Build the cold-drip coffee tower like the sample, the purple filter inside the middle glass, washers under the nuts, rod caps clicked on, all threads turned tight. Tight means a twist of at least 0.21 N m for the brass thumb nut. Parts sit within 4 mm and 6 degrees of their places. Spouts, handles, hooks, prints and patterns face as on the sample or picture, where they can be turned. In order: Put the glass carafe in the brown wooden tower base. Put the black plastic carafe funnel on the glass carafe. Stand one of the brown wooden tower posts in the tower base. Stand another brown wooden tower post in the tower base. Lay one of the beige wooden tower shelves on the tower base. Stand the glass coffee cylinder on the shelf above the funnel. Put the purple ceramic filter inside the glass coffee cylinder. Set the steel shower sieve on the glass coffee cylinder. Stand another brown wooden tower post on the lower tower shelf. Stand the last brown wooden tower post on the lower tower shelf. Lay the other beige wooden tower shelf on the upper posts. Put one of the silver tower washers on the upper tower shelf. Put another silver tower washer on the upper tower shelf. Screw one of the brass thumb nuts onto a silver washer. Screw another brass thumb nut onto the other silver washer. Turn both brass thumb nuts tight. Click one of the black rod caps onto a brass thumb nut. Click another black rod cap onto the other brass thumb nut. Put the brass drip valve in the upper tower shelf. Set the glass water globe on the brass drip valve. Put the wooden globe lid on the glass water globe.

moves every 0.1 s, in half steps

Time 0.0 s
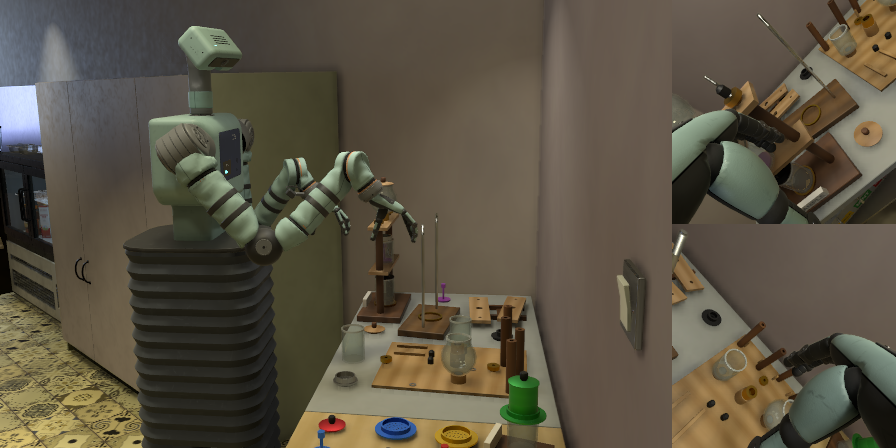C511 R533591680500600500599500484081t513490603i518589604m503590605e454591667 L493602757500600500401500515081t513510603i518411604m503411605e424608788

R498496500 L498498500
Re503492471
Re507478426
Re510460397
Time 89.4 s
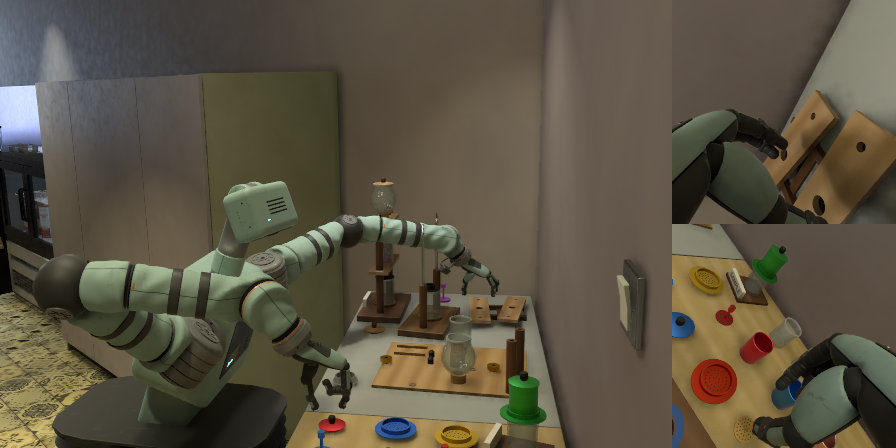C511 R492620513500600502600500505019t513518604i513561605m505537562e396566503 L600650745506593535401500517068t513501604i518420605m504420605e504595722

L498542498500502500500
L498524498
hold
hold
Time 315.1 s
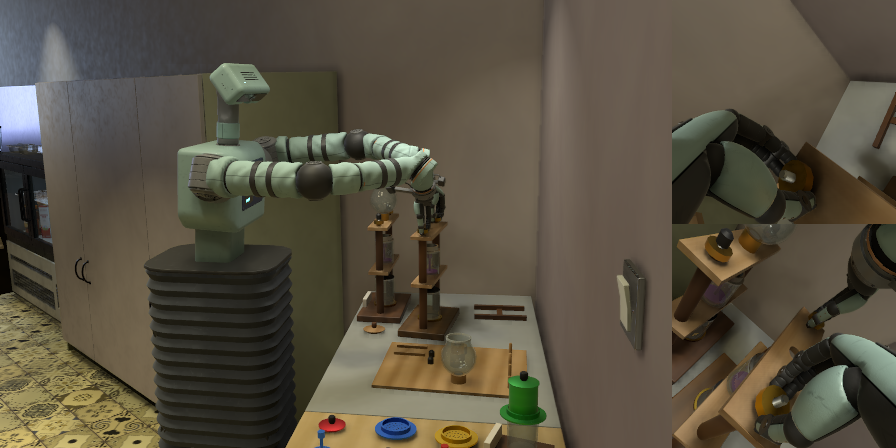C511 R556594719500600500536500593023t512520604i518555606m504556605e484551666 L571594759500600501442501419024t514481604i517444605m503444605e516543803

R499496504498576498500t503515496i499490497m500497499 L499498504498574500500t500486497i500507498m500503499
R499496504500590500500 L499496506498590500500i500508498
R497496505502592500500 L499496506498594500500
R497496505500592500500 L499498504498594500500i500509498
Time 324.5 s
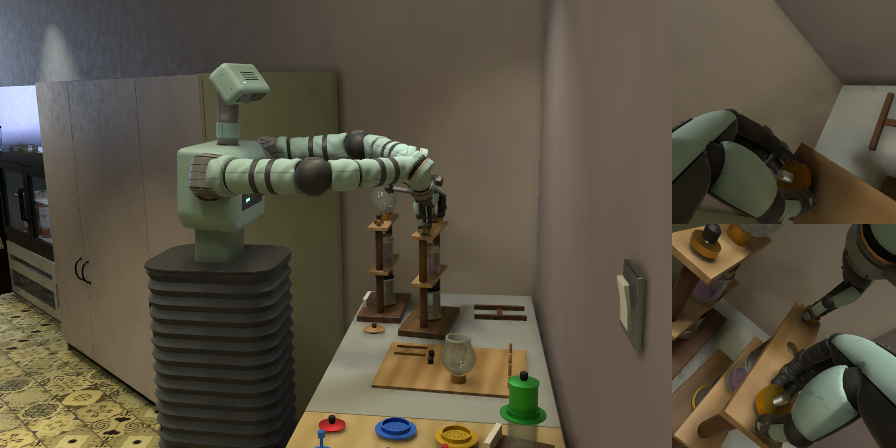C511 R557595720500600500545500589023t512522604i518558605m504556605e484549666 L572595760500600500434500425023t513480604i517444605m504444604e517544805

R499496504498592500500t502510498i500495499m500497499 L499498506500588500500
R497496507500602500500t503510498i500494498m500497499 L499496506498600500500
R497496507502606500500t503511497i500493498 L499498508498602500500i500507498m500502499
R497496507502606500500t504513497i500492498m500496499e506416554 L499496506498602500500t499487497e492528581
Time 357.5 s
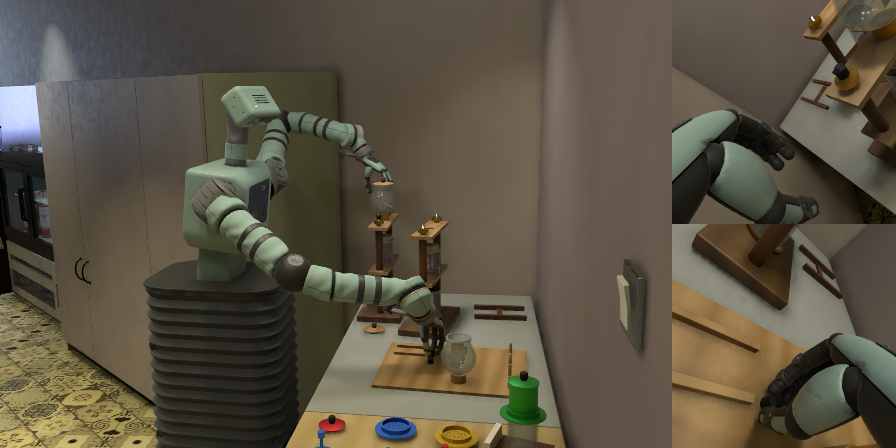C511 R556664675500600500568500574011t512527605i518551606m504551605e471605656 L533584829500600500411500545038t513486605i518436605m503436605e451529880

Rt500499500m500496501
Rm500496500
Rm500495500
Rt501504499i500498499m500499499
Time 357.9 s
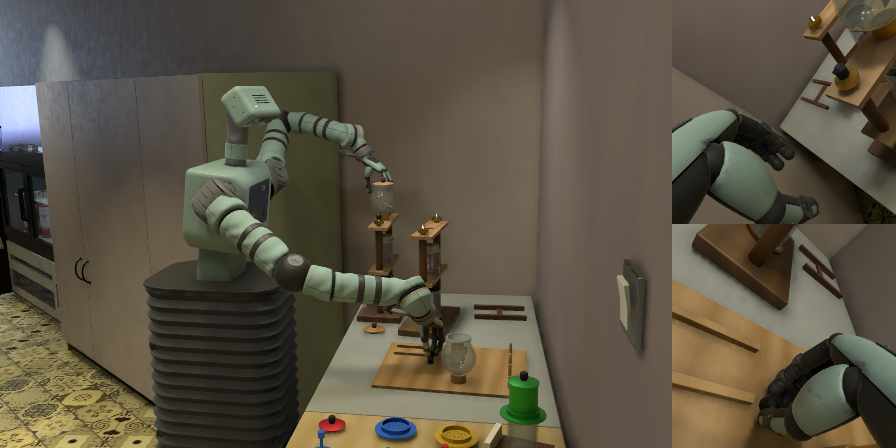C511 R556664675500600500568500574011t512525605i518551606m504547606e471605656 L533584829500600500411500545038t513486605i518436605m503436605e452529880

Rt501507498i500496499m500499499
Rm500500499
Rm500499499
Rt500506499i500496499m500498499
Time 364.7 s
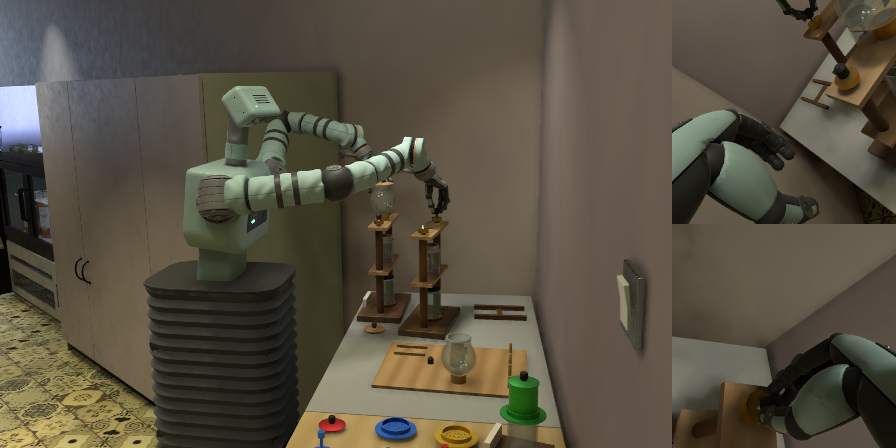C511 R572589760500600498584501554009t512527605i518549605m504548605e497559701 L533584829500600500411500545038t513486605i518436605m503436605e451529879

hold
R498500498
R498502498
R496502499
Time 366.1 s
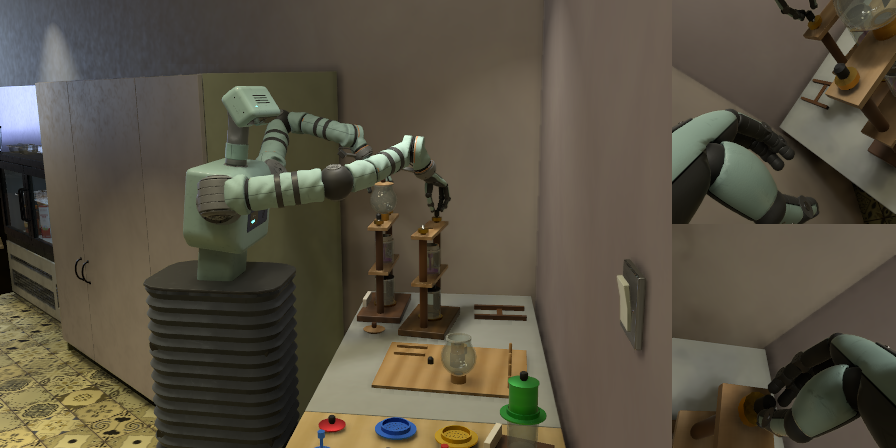C511 R572587760500600499584501554015t512524605i518553606m504551606e497558701 L533584829500600500411500545038t513486605i518436605m503436605e451529879

R493480497
R494486499
hold
hold
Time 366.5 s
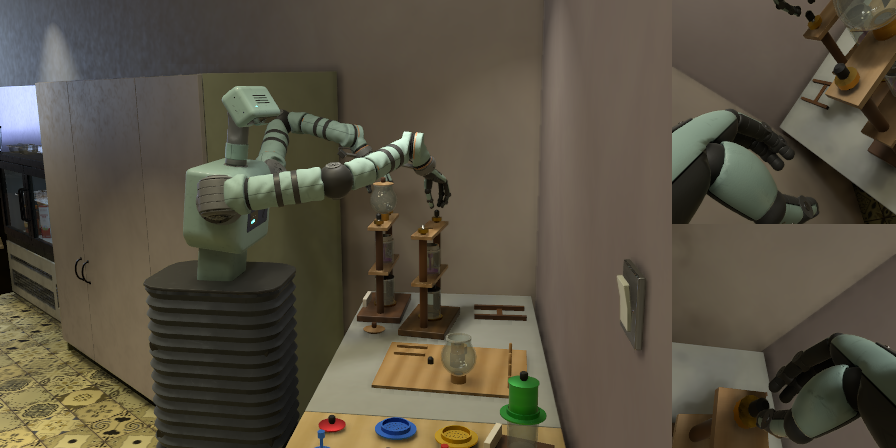C511 R571585760500600500584500554018t512524605i518554606m504554606e497557700 L533584829500600500411500545038t513486605i518436605m503436605e451529879

hold
R498498498t500506500i500494500m500494500
R498500498
Rt500506500i500494500m500494500
R496500499t500506500i500494500m500494500
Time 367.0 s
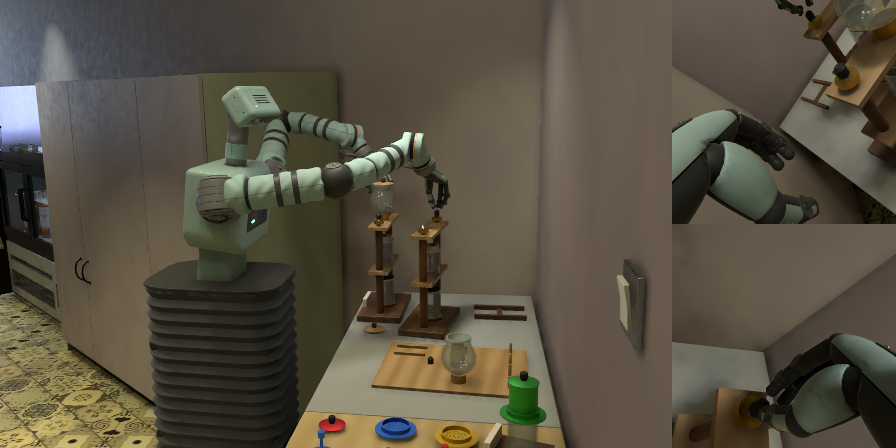C511 R571585760500600500584500554007t513529605i518548606m504549606e497557701 L533584829500600500411500545038t513486605i518436605m503436605e451529879

R496500499t500505500i500494500m500494500
R498502498t500505499i499495499m500495499
R498504498t500505498i499495498
R496508499t502517493i498488495m500494497
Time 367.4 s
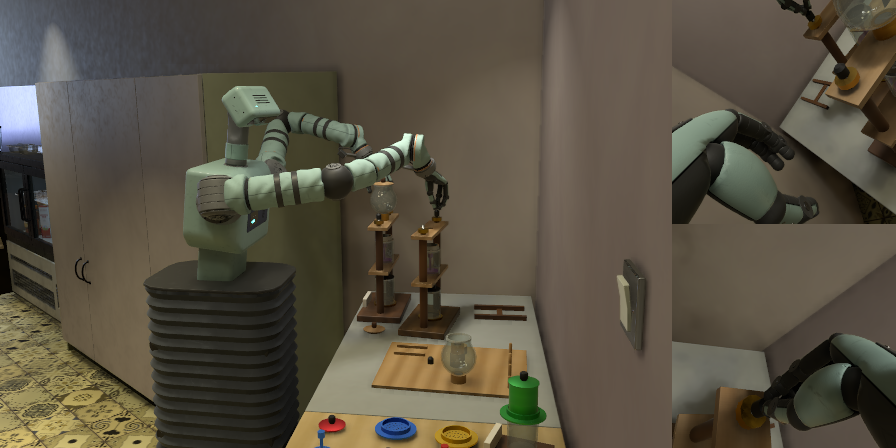C511 R572586760500600500584500554000t512534604i518543605m504543605e497558701 L533584829500600500411500545038t513486605i518436605m503436605e451529879

R495510497t503521490i499485493m500493496
R495514497t502513495i500490496m500497498
R497520496t502506498i502493498m501500500
R499524496t502504499i501494498
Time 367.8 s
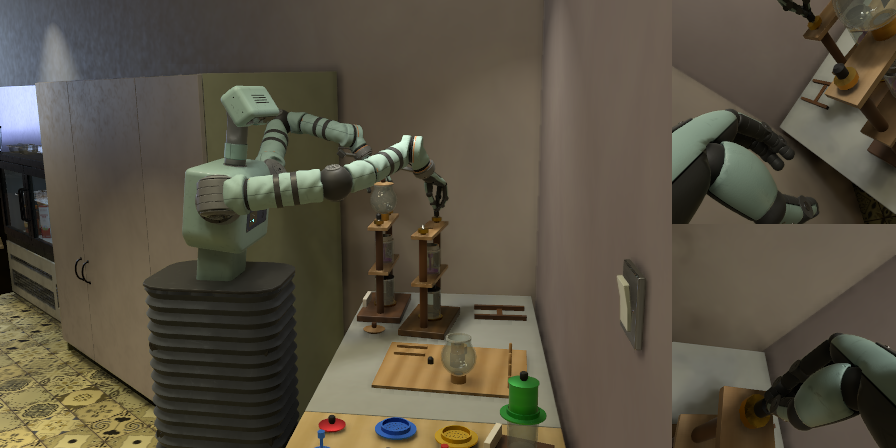C511 R571587760501600500584499554000t512538603i518544606m503541604e497559700 L533583829500600500411500545038t513486605i518436605m503436605e452529880

R500524498
R500526498
hold
hold
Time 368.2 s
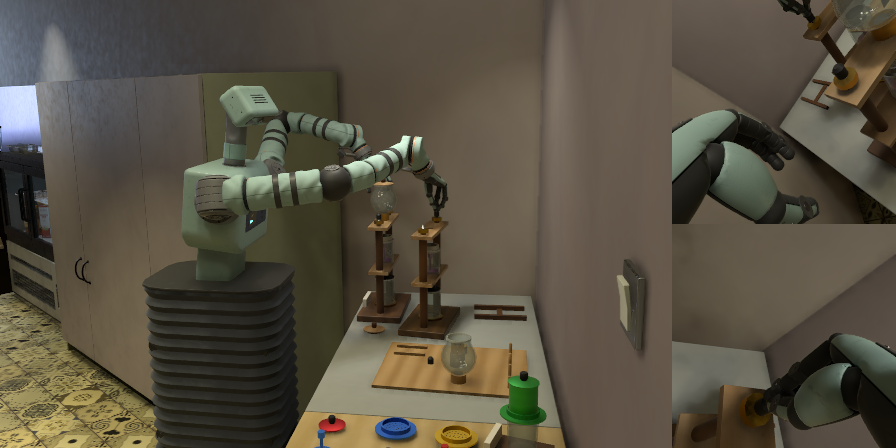C511 R571587760501600500584499554000t512538603i518543606m504541604e497559700 L533583829500600500411500545038t513486605i518436605m503436605e452529880

R500510498t501501500i499496499m500501501
R500492498t500494501i500504500m500508501
R499470496t500485501i501513500m500514501
R498454490t501484501i501515500m500511500
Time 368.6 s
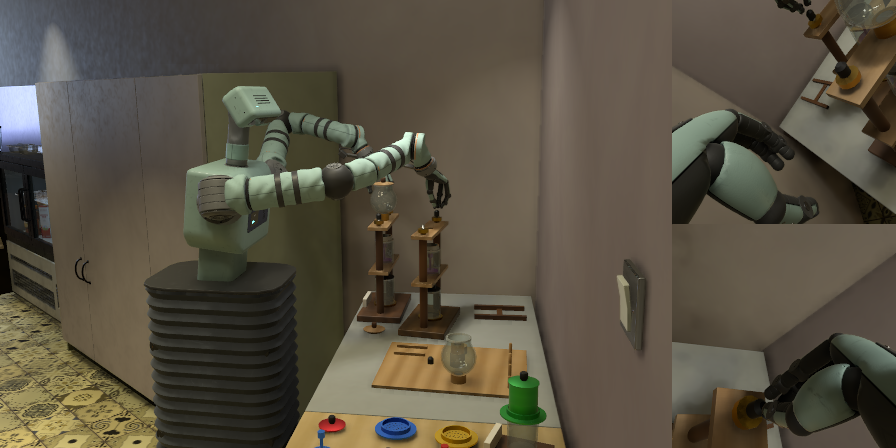C511 R572584760500600500584500554008t512529604i518549607m504551605e497557701 L534584829500600500411500545038t513486605i518436605m503436605e452529880

R496454476i500515500m500510501
R497466460500498500500t500494500i499507499
R502484435
R507500415m500502500
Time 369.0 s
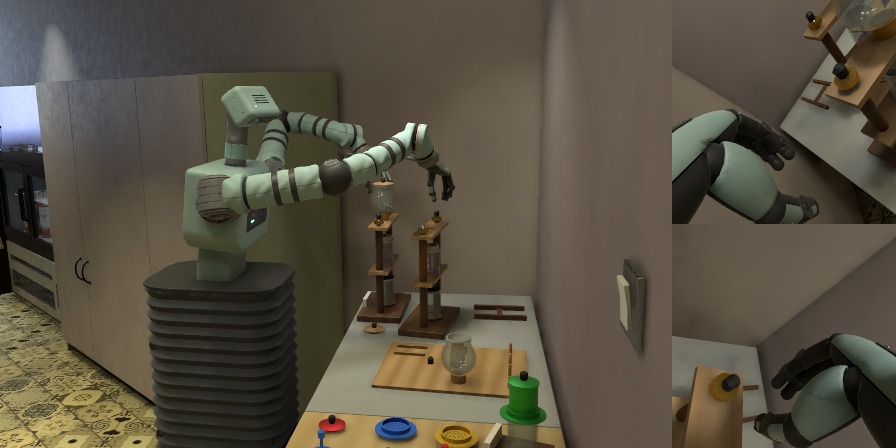C511 R573578749500600500584500555025t513520604i518559605m504558606e497555696 L533583829500600500411500545038t513486605i518436605m503436605e451528879

R507514401
R504524396500498500500
R500532396e486526431
R496540399
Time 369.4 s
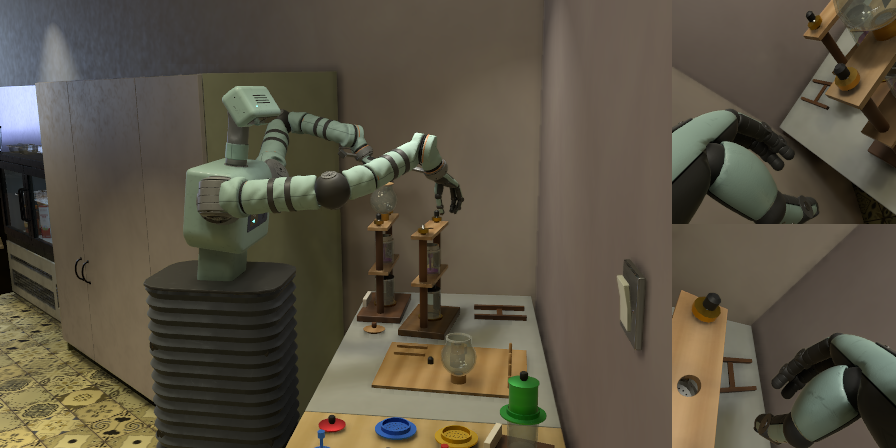C511 R575585727500600500583500555026t513520604i517559605m504559605e495560681 L533583829500600500411500545038t513486605i518436605m503436605e451528879

R493546402
R491550404
R491554406
R488556409
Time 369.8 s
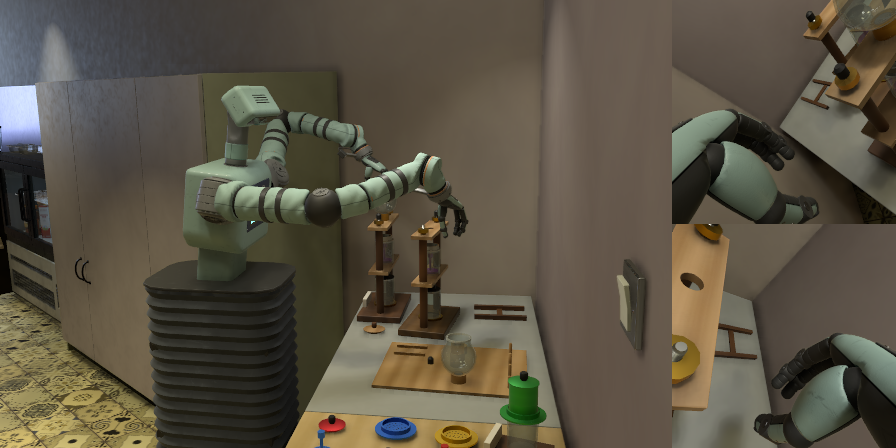C511 R573597706500600500583500555026t513520604i517559605m504559605e490568667 L533584829500600500411500545038t513486605i518436605m503436605e451528880

R482560412
R479564414
R477568419
R474572421
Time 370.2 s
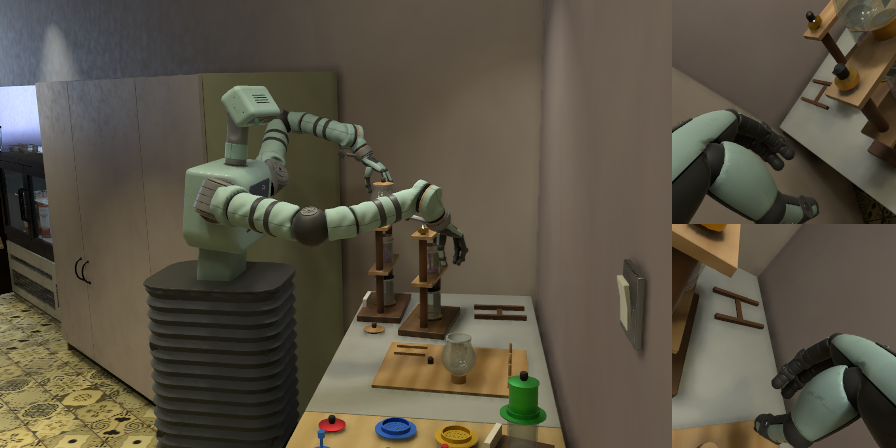C511 R570612688500600500583500555026t513520604i517559605m504559605e482578656 L533583829500600500411500545038t513486605i518436605m503436605e451528880

R470572426
R467576431
R464580437
R461584444
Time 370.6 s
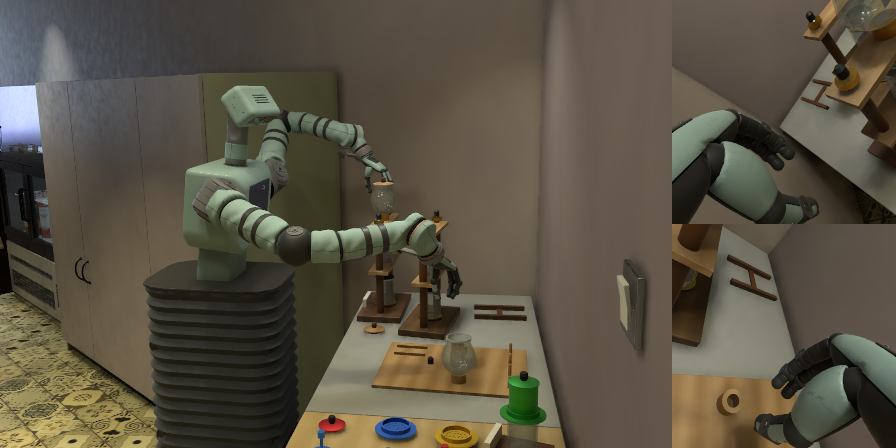C511 R563630673500600500583500555026t513520604i517559605m504559605e473587649 L533584829500600500411500545038t513486605i518436605m503436605e451528880

R461584450500502500500e462538480
R460586458e463536484
R464580470
R471570483
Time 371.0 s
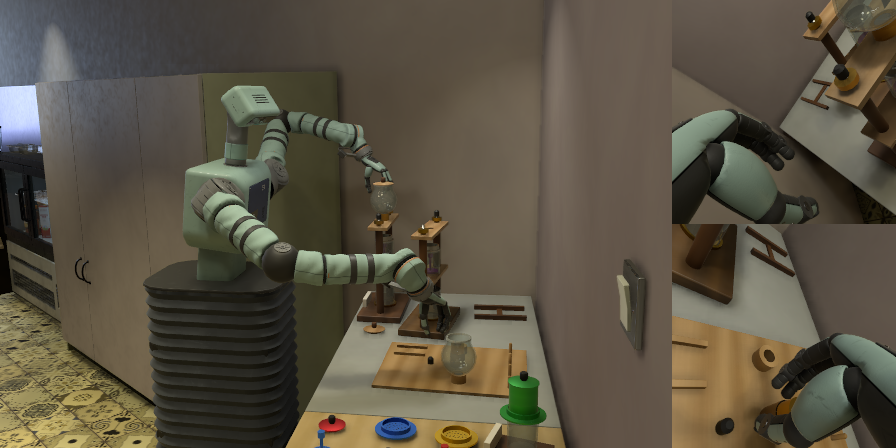C511 R555648665500600500584500555026t513520604i517559605m504559605e465596645 L533583829500600500411500545038t513486605i518436605m503436605e452528880

R482554493
R493536497
R496518499
hold
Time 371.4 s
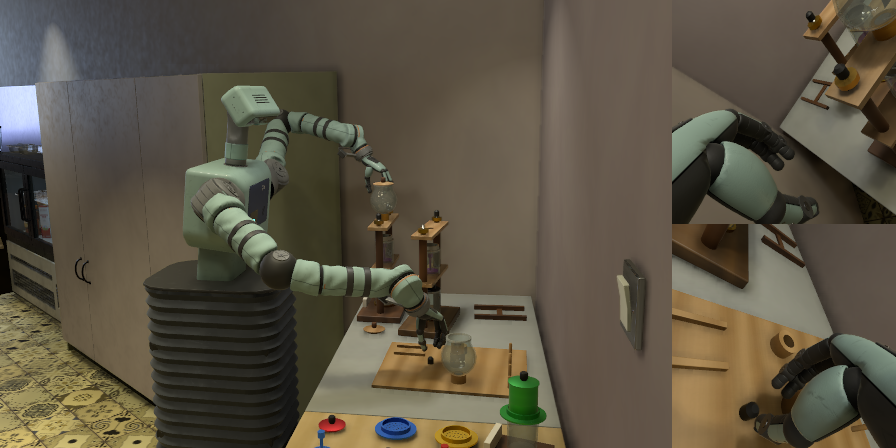C511 R554656664500600500584500555026t513520604i517559605m504559605e464600646 L533584829500600500411500545038t513486605i518436605m503436605e452528880

hold
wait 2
R500496502
hold
R500496502
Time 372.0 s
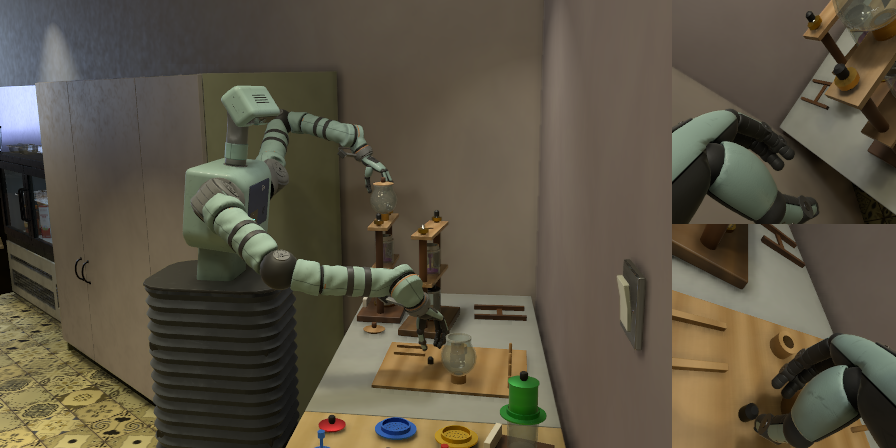C511 R554656664500600500584500555026t513520604i517559605m504559605e464600646 L533584829500600500411500545038t513486605i518436605m503436605e452528880

hold
hold
hold
R496510501
R496524501
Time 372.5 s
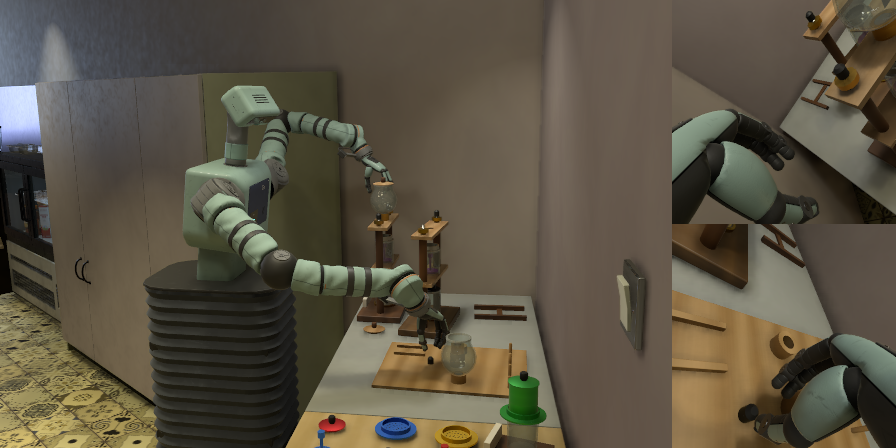C511 R554657664500600500584500555026t513520604i517559605m504559605e464601647 L533583829500600500411500545038t513486605i518436605m503436605e452528880

R498530500
R498528500
R498522500
R496516501
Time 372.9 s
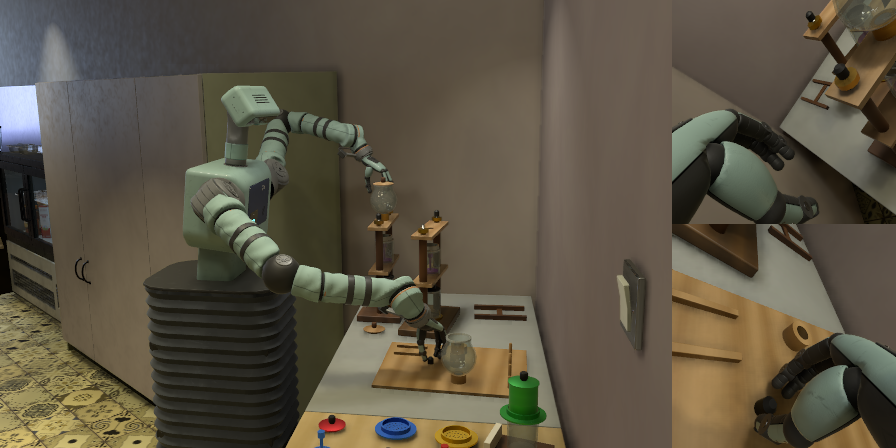C511 R554663664500600500584500555026t513520604i517559605m504559605e465604649 L533584829500600500411500545038t513486605i518436605m503436605e452528880

R496508501
hold
hold
Rt500502500i500498500m500497500
Rt500505500i500495500m500495500
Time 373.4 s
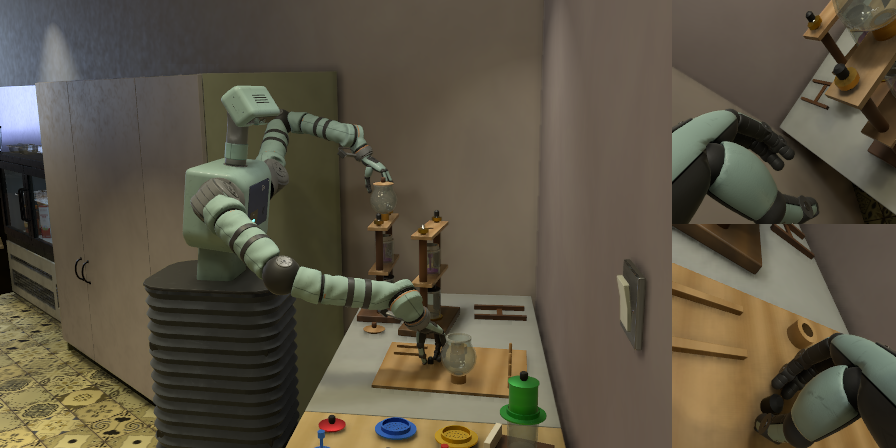C511 R554665665500600500584500555024t513521604i517558605m504557605e465604650 L533584829500600500411500545038t513486605i518436605m503436605e452528880

Rm500495500
Rt500504500i500495500m500495500
Rt500503500i500495500m500495500
Rt500503500i500495500m500495500
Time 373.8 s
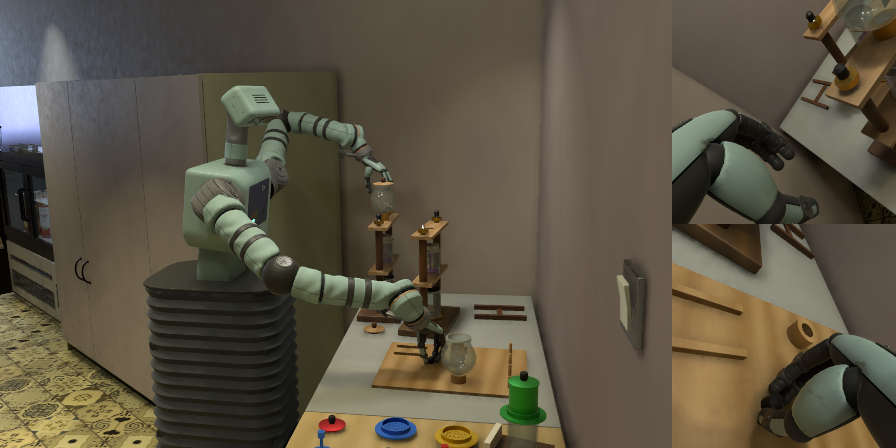C511 R554664665500600500584500555013t513526604i517551605m504551605e465604650 L533584829500600500411500545038t513486605i518436605m503436605e452528880

Rt500504500i500495500m500495500
Rt500500501i500498500m500494500
Rt500499500i500500499m500494500
Rt500505499i500497499m500499499
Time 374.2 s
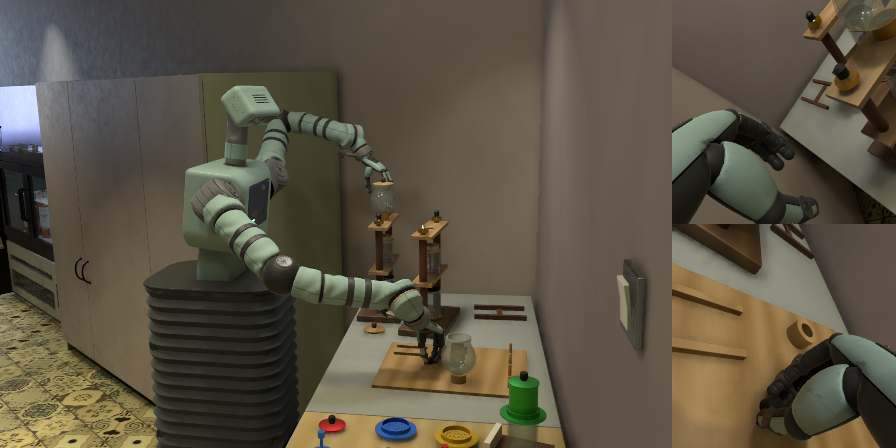C511 R554664665500600500584500555010t513525605i518549605m504546606e465604650 L533584829500600500411500545038t513486605i518436605m503436605e452528880

Rt501510497i500494498
Rt500507498i500496499m500501499
Rt500506498
Rm500498499
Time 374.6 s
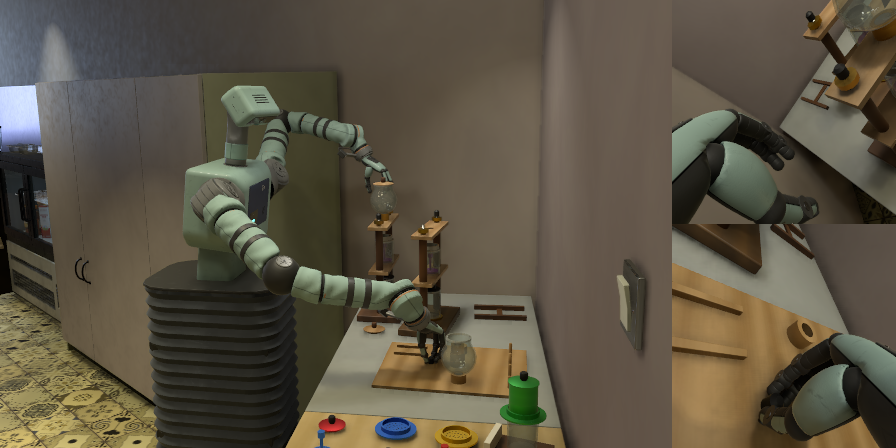C511 R554664664500600500584500555009t512527604i518549605m503548606e465604650 L533584829500600500411500545038t513486605i518436605m503436605e452528880

hold
hold
R498484500
R498468500t501506498
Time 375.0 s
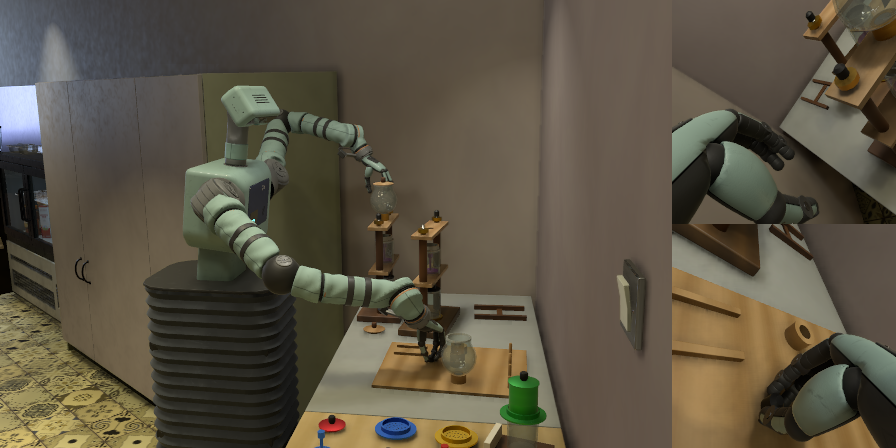C511 R554662664500600500584500555009t512527604i518549605m503547605e464604649 L533584829500600500411500545038t513486605i518436605m503436605e452528880

R498450500i499495498
R498434502
R497416507502500500500
R498402511t501507498
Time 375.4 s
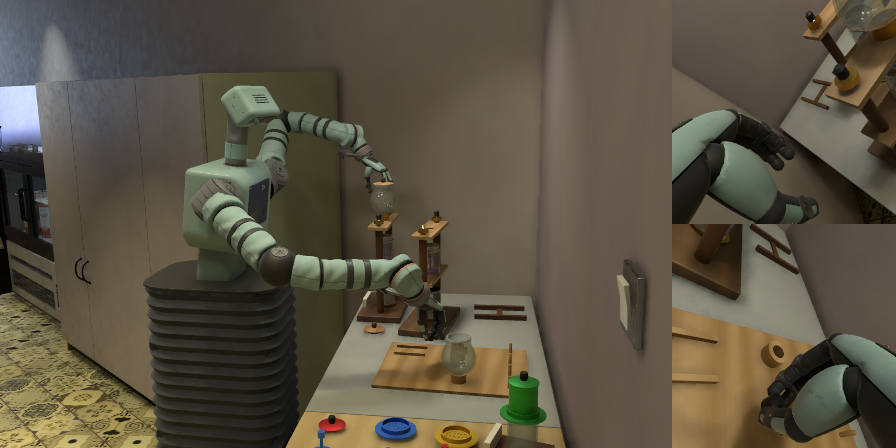C511 R554647665500600500584500554009t513527604i517549605m503547605e463598645 L533584829500600500411500545038t513486605i518436605m503436605e452528880

R499398516t501508498i500495499
R502396522502500500500
R501398528t501508498i500494498
R500400535502500500500
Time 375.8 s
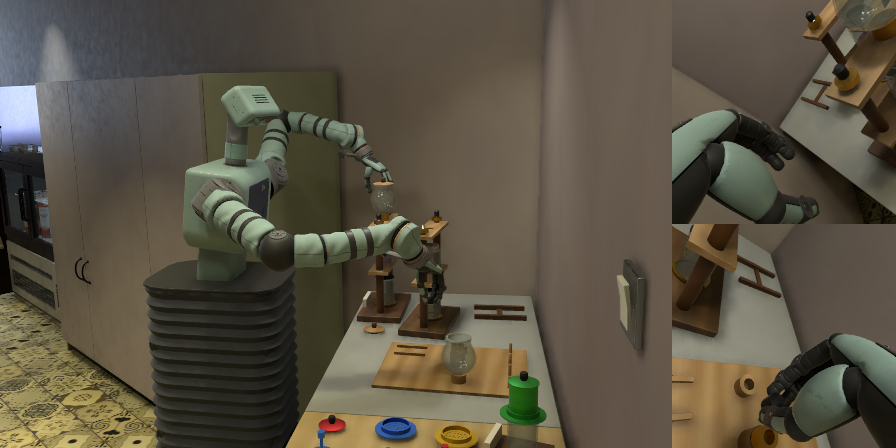C511 R554625671501600501584499554008t513527604i518549605m503547605e464588641 L533584829500600500411500545038t513486605i518436605m503436605e452528880

R501404538
R502406542502500500500
R503406548
R502410555
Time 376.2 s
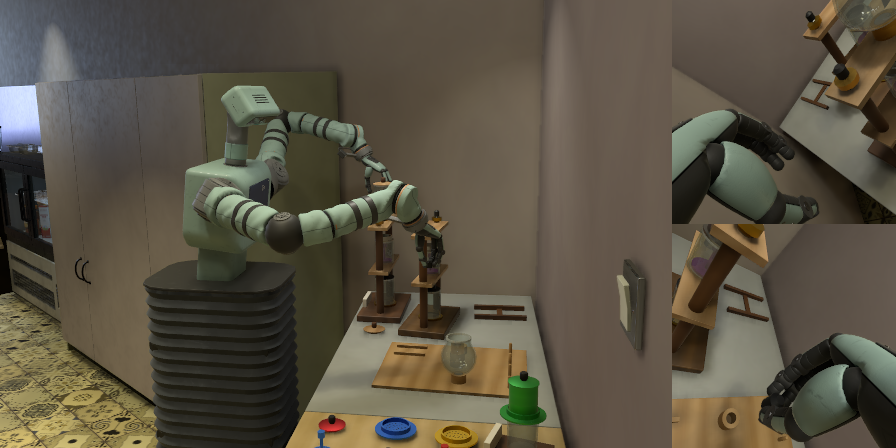C511 R555605681501600502584498554008t513527604i518549605m503547605e468578641 L533584829500600500411500545038t513486605i518436605m503436605e452528880

R503414560502500500500e528452517
R501418565
R503422571
R503430575502500498500t501505499i500496499m500499500
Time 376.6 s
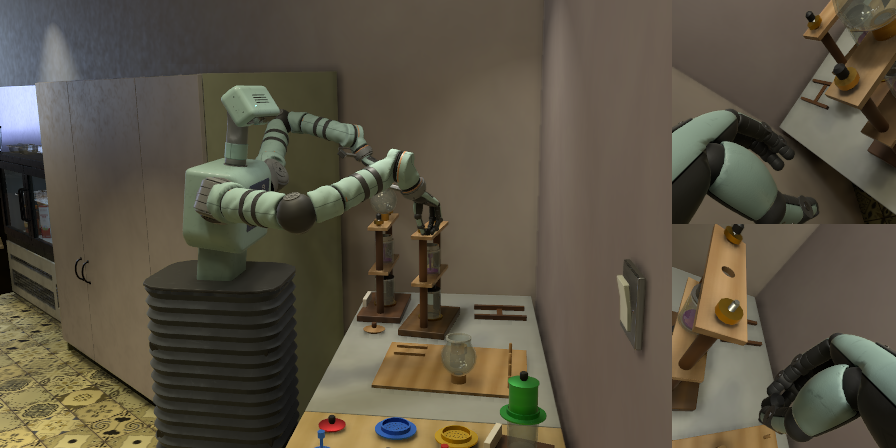C511 R556590694501600502584498554008t513527604i518549605m503547605e475567646 L533584829500600500411500545038t513486605i518436605m503436605e452528880

R504436581
R503446585502500500500
R500462581i499495498m500499499
R501478571
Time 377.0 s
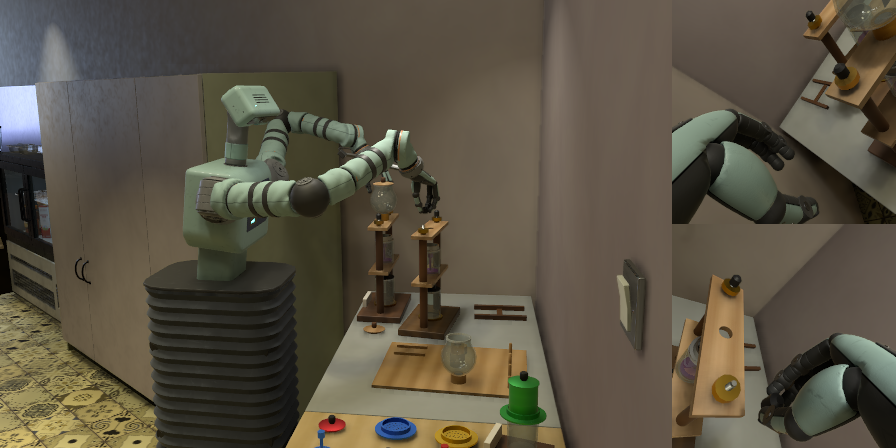C511 R557578714502600503584497554009t513527604i518549605m503547605e482560655 L533584829500600500411500545038t513486605i518436605m503436605e452528880

R499500553
R498518535502500498500
R499526514
R498526502
